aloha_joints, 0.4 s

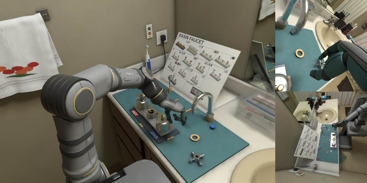R joints -4 1 -62 117 -45 66 105, 145 -359 119, -4 -4 -100, -80 -59 6, 21, tips 13 16 105, 12 63 105, 5 37 62. Torso joints 450. Base. Camera -302 -14 630, 77 -35 -54, -47 -87 -11
[-0.064, 0.009, -1.087, 2.045, -0.778, 1.151, 1.838, 0.26, 0.013, 0.016, 0.105, 0.012, 0.063, 0.105, 0.005, 0.037, 0.062, 0.450, 0.000, 0.000, 0.000]

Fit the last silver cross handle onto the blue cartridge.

[0.088, -0.074, -1.230, 2.247, -0.929, 0.876, 1.786, 0.26, 0.013, 0.016, 0.105, 0.012, 0.063, 0.105, 0.005, 0.036, 0.062, 0.450, 0.000, 0.000, 0.000]
